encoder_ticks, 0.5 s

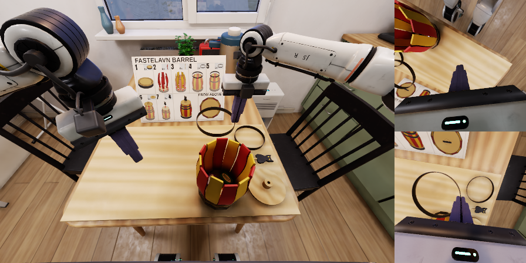R joints 94 26 -93 75 -87 89 48, 551 -142 154, 1 0 -100, 3 -100 0, 3. L joints 87 47 -70 126 -82 101 -62, 350 154 216, 3 -7 -100, -61 79 -7, 0. Torso joints 322. Base. Head 0 49. Camera 148 0 539, 66 0 -75, 0 -100 0
3115,2341,989,2902,1062,3059,2592,3,3039,2579,1249,3486,1118,3196,1340,0,322,0,0,2048,2047,2602

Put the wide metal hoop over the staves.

3225,2400,1025,3027,1158,3151,2668,0,3048,2488,1256,3465,1123,3160,1176,0,322,0,0,2048,2045,2602
